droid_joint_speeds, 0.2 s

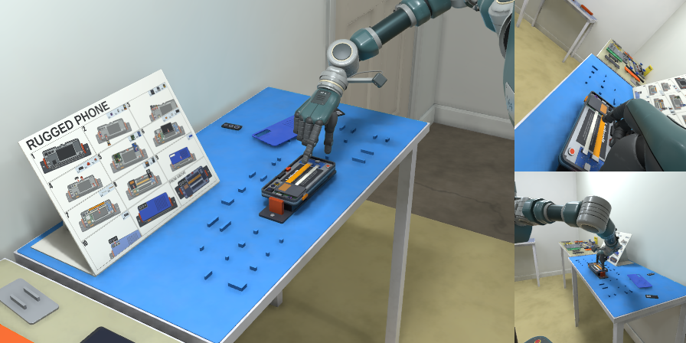R joints 63 87 -92 107 136 -33 -78, 423 -280 70, 11 19 -98, 49 84 22, 62, tips 16 -5 125, 15 102 125, 7 43 74, -10 40 66, -22 38 60. Torso joints 702. Base. Camera 456 1052 799, 7 -86 -50, -100 -6 -3

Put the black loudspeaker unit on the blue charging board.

[0.00, 0.00, 0.00, 0.00, 0.00, 0.00, 0.00, 0.28, -0.002, -0.007, -0.003, 0.000, 0.000, 0.000, 0.000, 0.000, 0.000, 0.000, 0.000, 0.000, 0.000, 0.000, 0.000, 0.000, 0.000, 0.000, 0.00]
